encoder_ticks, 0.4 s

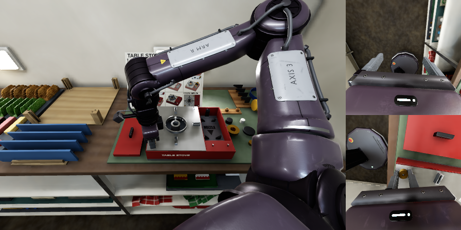R joints -50 141 55 119 -69 22 -84, 423 -169 103, 0 0 -100, 93 -37 0, 25. L joints 8 130 -13 117 -68 34 -19, 354 449 162, 0 0 -100, 71 -71 0, 110. Torso joints 622. Base. Head -36 43. Camera 122 -47 539, 59 -43 -68, -59 -81 0
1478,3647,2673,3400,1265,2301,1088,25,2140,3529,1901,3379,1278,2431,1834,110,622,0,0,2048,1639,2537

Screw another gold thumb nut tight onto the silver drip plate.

1465,3640,2687,3398,1252,2293,1669,20,2140,3529,1901,3379,1278,2431,1835,110,623,0,0,2048,1640,2538
